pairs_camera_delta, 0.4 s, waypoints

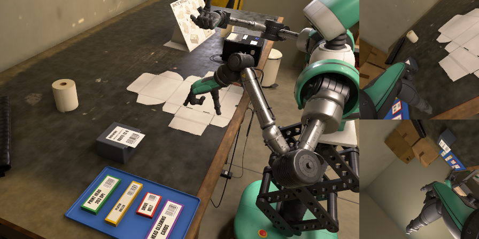R 79 -415 1089, -18 -33 -93, -57 81 -17, 72, tips 15 -12 123, 15 106 124, 6 44 75, -10 40 66, -21 39 60. L 74 -41 1011, -5 81 59, 93 26 -27, 72, tips 15 12 123, 15 -106 124, 6 -44 75, -10 -40 66, -22 -39 60. Base. Camera 748, 5 -81 -59

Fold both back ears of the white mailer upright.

R: position x=-104 y=-7 z=+166 rotation rx=-34.9 ry=+34.8 rz=-22.0 grip=-1 thumb thumb_x=+0 thumb_y=+0 thumb_z=+0 index index_x=+0 index_y=+0 index_z=+0 middle middle_x=+0 middle_y=-1 middle_z=+0 ring ring_x=+0 ring_y=+0 ring_z=+0 little little_x=+0 little_y=+0 little_z=+0 | L: position x=+0 y=+0 z=+0 grip=-1 thumb thumb_x=+0 thumb_y=+0 thumb_z=+0 index index_x=+0 index_y=+0 index_z=+0 middle middle_x=+0 middle_y=+1 middle_z=+0 ring ring_x=+0 ring_y=+0 ring_z=+0 little little_x=+0 little_y=+0 little_z=+1 | base forward=+0 left=+0 turn_left=+0.0
